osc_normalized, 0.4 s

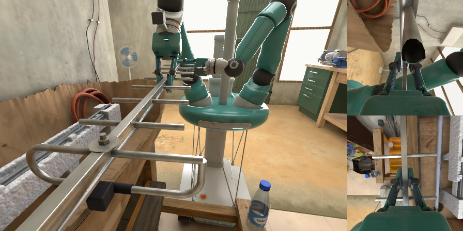R 621 -219 1032, 47 1 -88, 3 -100 1, 11. L 284 -233 1054, -23 -97 1, 4 0 100, 18. Camera 1027 -123 1117, -91 -16 -37, -17 98 -1

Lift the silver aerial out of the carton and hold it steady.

[0.000, 0.000, 0.000, 0.000, 0.006, 0.000, 0.37, 0.000, 0.000, 0.000, 0.000, 0.000, 0.000, 0.99]
